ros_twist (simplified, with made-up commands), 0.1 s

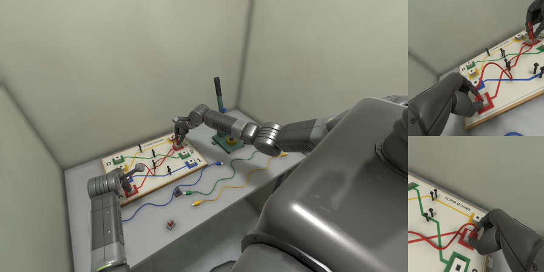R 658 -172 55, 1 26 -96, 99 -16 -3, 4, tips 17 34 124, 16 60 126, 7 45 62, -10 43 56, -22 42 51. L 571 140 55, 5 -22 -98, -98 16 -9, 2, tips 17 -36 124, 17 -62 126, 7 -45 62, -10 -43 56, -22 -42 51. Base. Camera 45 233 674, 56 -53 -63, -68 -73 1

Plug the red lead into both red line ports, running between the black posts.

right_twist: {linear: {x: -0.002, y: -0.003, z: -0.004}, angular: {x: 0.00, y: 0.00, z: 0.00}}
right_gripper: {position: 0.006}
right_thumb: {thumb_x: 0.002, thumb_y: -0.017, thumb_z: 0.001}
right_index: {index_x: 0.001, index_y: 0.019, index_z: 0.002}
right_middle: {middle_x: 0.000, middle_y: 0.000, middle_z: 0.000}
right_ring: {ring_x: 0.000, ring_y: 0.000, ring_z: 0.000}
right_little: {little_x: 0.000, little_y: 0.000, little_z: 0.000}
left_twist: {linear: {x: 0.000, y: 0.000, z: 0.000}, angular: {x: 0.00, y: 0.00, z: 0.00}}
left_gripper: {position: 0.004}
left_thumb: {thumb_x: 0.000, thumb_y: 0.000, thumb_z: 0.000}
left_index: {index_x: 0.001, index_y: -0.009, index_z: 0.002}
left_middle: {middle_x: 0.000, middle_y: 0.000, middle_z: 0.000}
left_ring: {ring_x: 0.000, ring_y: 0.000, ring_z: 0.000}
left_little: {little_x: 0.000, little_y: 0.000, little_z: 0.000}
cmd_vel: {linear: {x: 0.000, y: 0.000}, angular: {z: 0.00}}
